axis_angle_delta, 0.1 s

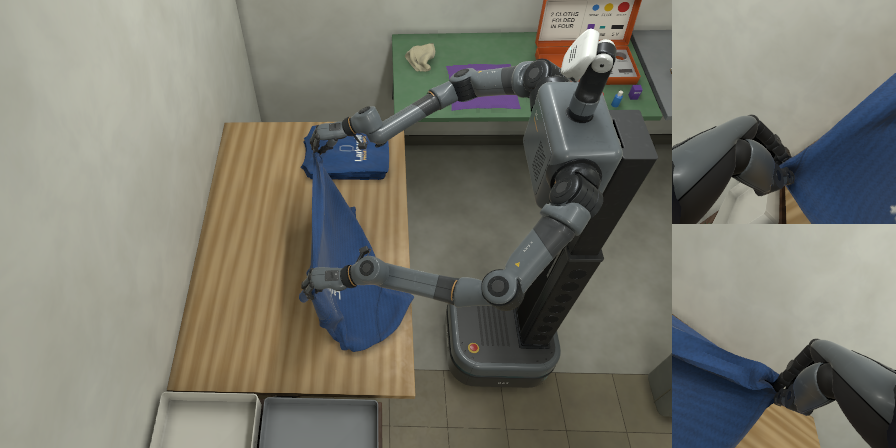R 778 -230 317, 43 2 -90, 90 2 43, 0, tips 15 39 124, 24 52 125, 6 50 126, -13 48 121. L 763 298 292, 42 0 -91, -91 -2 -42, 2, tips 15 -35 124, 24 -54 125, 6 -55 126, -13 -47 121. Base. Camera 592 1104 1758, 6 -58 -81, -100 -4 -5

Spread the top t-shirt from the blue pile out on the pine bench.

right position: 1.3 -0.7 -1.2; rotation: -0.44 -0.89 -0.04 0.6; gripper: 0.1; thumb: 0.6 3.2 -1.4; index: -0.1 -1.8 -0.8; middle: 0.0 -1.0 -0.6; ring: 0.0 0.0 0.0
left position: 1.3 -0.3 -1.1; rotation: 0.15 -0.90 0.41 1.1; gripper: 0.0; thumb: 0.6 -3.1 -1.4; index: -0.1 1.8 -0.8; middle: 0.0 1.2 -0.6; ring: 0.0 0.0 0.0
base: 0.0 0.0 0.0
